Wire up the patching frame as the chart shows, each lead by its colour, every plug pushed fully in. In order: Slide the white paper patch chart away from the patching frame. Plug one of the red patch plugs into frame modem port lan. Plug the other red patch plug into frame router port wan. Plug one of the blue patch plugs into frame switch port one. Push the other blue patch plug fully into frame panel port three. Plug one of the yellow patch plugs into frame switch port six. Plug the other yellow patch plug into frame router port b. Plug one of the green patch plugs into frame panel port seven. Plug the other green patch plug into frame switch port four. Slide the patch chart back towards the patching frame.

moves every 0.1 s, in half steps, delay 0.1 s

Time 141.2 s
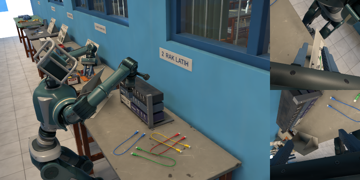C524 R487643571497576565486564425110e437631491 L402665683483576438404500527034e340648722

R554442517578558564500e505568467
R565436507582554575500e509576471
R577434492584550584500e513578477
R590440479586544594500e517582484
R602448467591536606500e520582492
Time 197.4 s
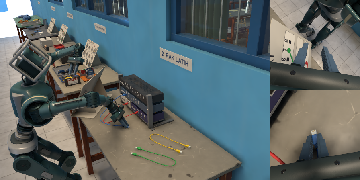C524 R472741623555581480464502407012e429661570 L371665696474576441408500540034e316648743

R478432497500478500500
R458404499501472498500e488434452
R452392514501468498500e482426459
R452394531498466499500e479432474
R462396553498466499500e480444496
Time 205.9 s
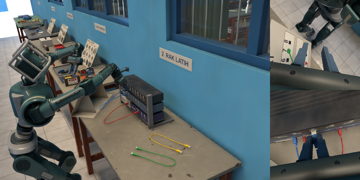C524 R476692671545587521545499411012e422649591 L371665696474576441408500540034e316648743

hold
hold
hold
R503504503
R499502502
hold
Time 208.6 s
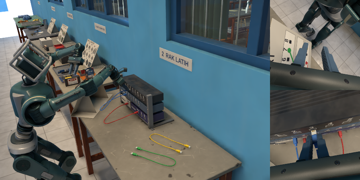C524 R475692670550583525545499411012e423648586 L371665696474576441408500540034e316648743

R501502503
hold
R501500503
R504500501
R504500501
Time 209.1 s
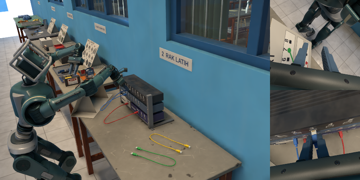C524 R476692671550583525545500411012e423648586 L371665696474576441408500540034e316648743

R504500501501500498500
R505500504
hold
R509498505
R513500506
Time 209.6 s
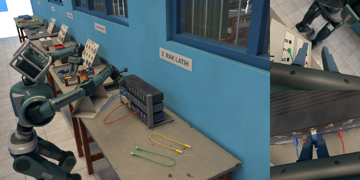C524 R476692671550583525545500411012e423648587 L371665696474576441408500540034e316648743

R515500507
R502502501501500498500
R502500501
hold
hold
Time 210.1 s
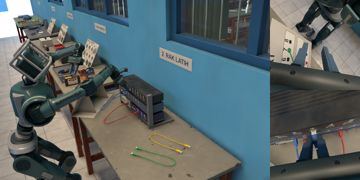C524 R476693671550583525545500411012e423649587 L371665696474576441408500540034e316648743

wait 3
R504498501503500499500
hold
hold
R504496501501500496500
hold
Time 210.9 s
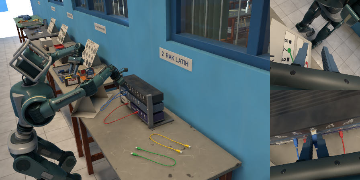C524 R476693671550583525545500411012e423649586 L371665696474576441408500540034e316648743

hold
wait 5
R504496499
hold
hold
R502498501501500498500
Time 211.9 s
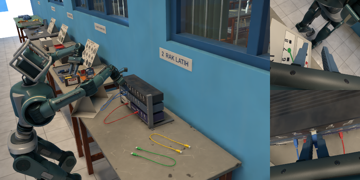C524 R476692671551582526545500411012e423648586 L371665696474576441408500540034e316648743

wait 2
R502498501
R504498501
R508498502
R510498503
R511498506
R511498506
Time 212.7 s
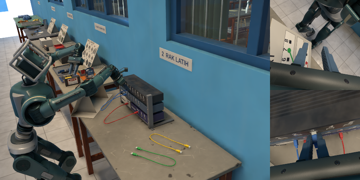C524 R477692671551582526545500411012e423649587 L371665696474576441408500540034e316648743

R513498506
R517498507
R518498508
R520498508
R518498508
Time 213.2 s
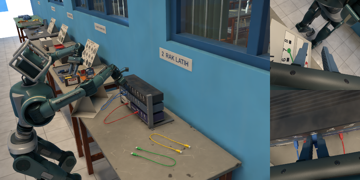C524 R478692672550583525545500411012e423650589 L371665696474576441408500540034e316648743

R522498509
R526498512
R504502501500500500500
R504502501501500496500
hold
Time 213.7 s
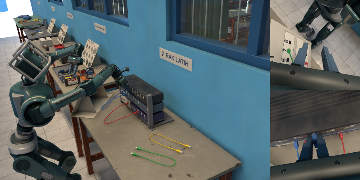C524 R478692672549584524545500411012e422650590 L371665696474576441408500540034e316648743

hold
hold
hold
R504498501503500497500
R504498501503500497510
R504498501503500499507
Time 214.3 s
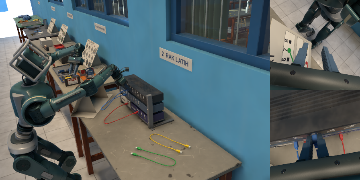C524 R478692672551583525545500411012e423650589 L371665696474576441408500540034e316648743

R504498501501500498500
R504500499
R503500499
R499500496
R494500494
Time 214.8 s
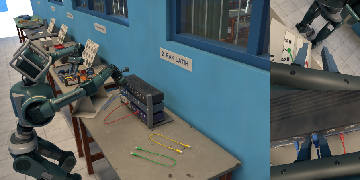C524 R478692672551582526545500411019e423650588 L371665696474576441408500540034e316648743

hold
hold
hold
R500502500500500500481
hold
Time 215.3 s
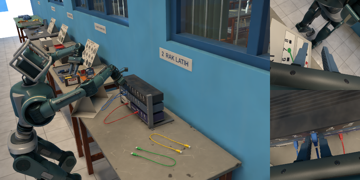C524 R477692671552582525545500411019e423649587 L371665696474576441408500540034e316648743

hold
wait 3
R504500501
R508500502
R511500506
R513500506
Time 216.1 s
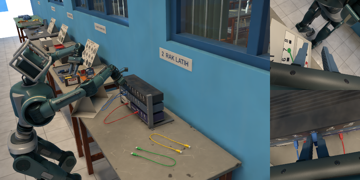C524 R477692672551582525545500411012e423650587 L371665696474576441408500540034e316648743

hold
hold
R511500504503498497511
R508498502
R496496499501500498500
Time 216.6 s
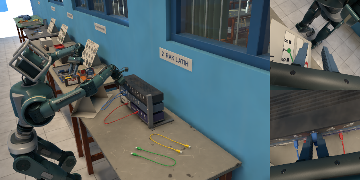C524 R478692672551582526545500411016e423650588 L371665696474576441408500540034e316648743

R486488491
R478480483500506500500
R478478470500514500500
R479488439500524500500e502468453
R488500406500534500500e505470430
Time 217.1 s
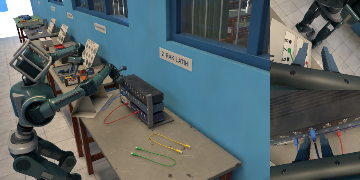C524 R474688668552582523541500409023e423647584 L371665696474576441408500540034e316648743

R502518387502538501500e510484421
R515532385502538501503e509498423
R521540385500538500500e508506429
R521542385499538502500e506510435
R521542385499538502500e503512436
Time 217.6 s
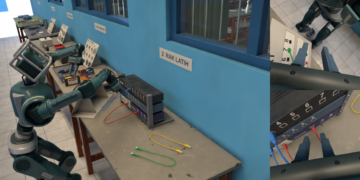C524 R475693641558581506509501400026e425643564 L371665696474576441408500540034e316648743

R523542386500540500500e502514442
R523544386500540500500e499516443
R520542389500538500500e497518442
R520540389499536502500e496520446
R520540389499538502500e493520448
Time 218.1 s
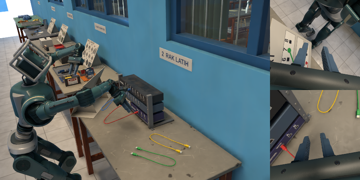C524 R481705610556582486474502404026e425647548 L371665696474576441408500540034e316648743

R521542387500538500500e493522450
R519542386500538500503e490522451
R519542386500538500500e490522457
R520540391498538499500
R518538397498538499500
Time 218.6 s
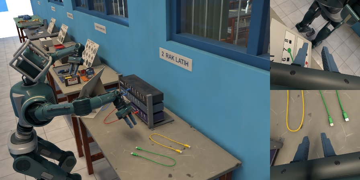C524 R485716580548582468442502418029e423653534 L371665696474576441408500540034e316648743

R515534406500534500500
R511526432500526500500
R507516458500518500500
R503506482
hold
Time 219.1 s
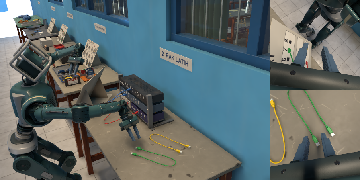C524 R489724559537582457422502437029e421658528 L371665696474576441408500540034e316648743

hold
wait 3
R499500502
hold
hold
hold
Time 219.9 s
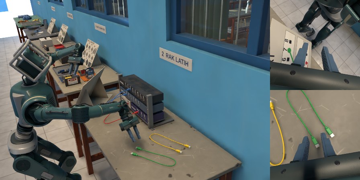C524 R489724558537582456422502438029e421658528 L371665696474576441408500540034e316648743

R500496500e501486504 L500496500
R500482500e501474504 L500482500e500482500
R500464500e501464503 L500466500e500466500
R500460500e500462500 L500460500e500458500
R500466500e502464501 L500464500e500462500
